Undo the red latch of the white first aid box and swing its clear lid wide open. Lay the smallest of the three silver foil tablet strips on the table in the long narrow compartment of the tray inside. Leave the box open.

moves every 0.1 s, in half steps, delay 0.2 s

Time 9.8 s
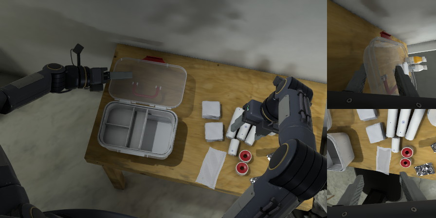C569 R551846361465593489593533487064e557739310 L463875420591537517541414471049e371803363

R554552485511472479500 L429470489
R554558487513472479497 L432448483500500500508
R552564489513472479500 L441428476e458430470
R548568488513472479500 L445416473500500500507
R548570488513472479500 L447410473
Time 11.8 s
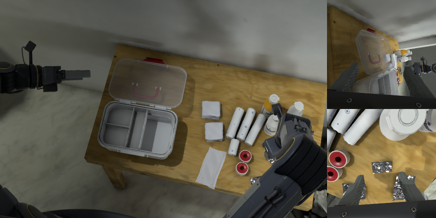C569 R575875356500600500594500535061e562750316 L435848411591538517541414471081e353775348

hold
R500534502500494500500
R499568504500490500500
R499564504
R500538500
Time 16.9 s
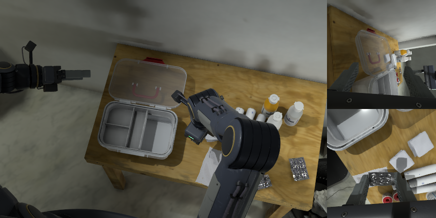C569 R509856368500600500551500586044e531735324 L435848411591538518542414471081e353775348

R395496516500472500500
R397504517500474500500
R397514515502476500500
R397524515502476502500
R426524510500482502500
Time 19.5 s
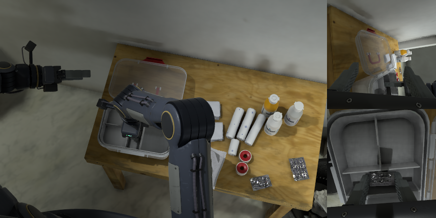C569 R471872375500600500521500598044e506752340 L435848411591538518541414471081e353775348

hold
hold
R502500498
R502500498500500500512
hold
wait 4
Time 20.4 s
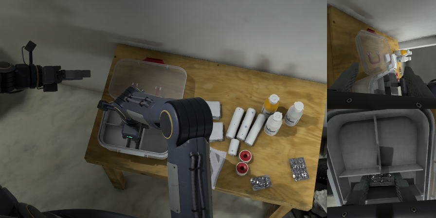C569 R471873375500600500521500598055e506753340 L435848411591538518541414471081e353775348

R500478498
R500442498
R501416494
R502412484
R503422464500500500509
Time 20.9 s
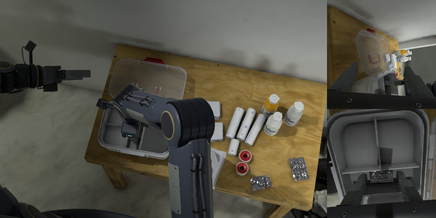C569 R471865375500600500521500598056e508746336 L435848411591538517541414471081e353775348

R504438440
R506450424500500500516
R507458418
R507460418498500500523
R505460416
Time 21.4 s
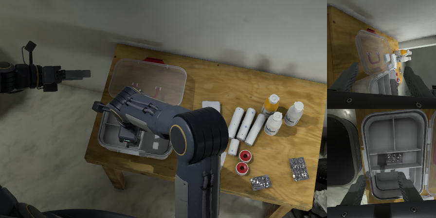C569 R472847361500600501521499598064e512731323 L435848411591538517541414471081e353775348

R504470436
R502484466
hold
hold
hold
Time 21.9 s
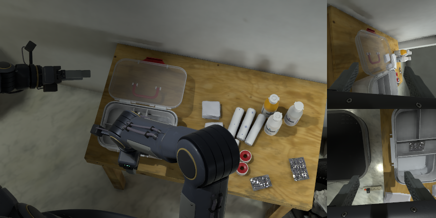C569 R472840346500600500521500598080e514724314 L435848411591538518541414471081e353775348

hold
hold
hold
hold
hold
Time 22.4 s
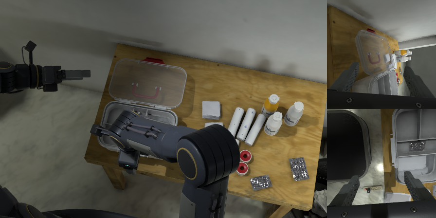C569 R472840346500600500521500598080e514724314 L435848411591538518541414471081e353775348

hold
hold
hold
hold
hold
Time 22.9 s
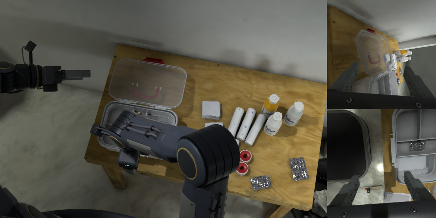C569 R472840346500600500521500598080e514724314 L435848411591538518541414471081e353775348

done
